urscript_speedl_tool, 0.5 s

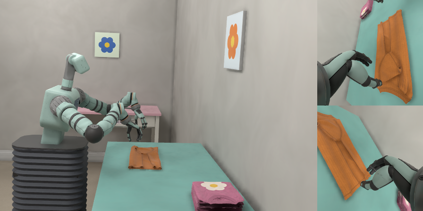R -122 495 2026, 3 100 -5, 93 -1 37, 32, tips 13 17 105, 18 62 106, 3 61 105. L -104 485 2358, 3 99 16, -72 -9 69, 54, tips 13 -6 105, 18 -73 105, 3 -73 105. Base. Camera 656, 1 14 99, 100 -4 0

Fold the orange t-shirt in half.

speedl(in_tool([-0.001, 0.001, -0.002, 0.00, 0.00, 0.00]), a=5) # right
rq_move(155) # right
set_thumb([0.000, 0.000, 0.000]) # right
set_index([0.000, 0.000, 0.000]) # right
set_middle([0.000, 0.000, 0.000]) # right
speedl(in_tool([-0.001, 0.000, -0.002, 0.00, 0.00, 0.00]), a=5) # left
rq_move(82) # left
set_thumb([0.000, 0.000, 0.000]) # left
set_index([0.000, 0.000, 0.000]) # left
set_middle([0.000, 0.000, 0.000]) # left
set_base([0.000, 0.000, 0.000])
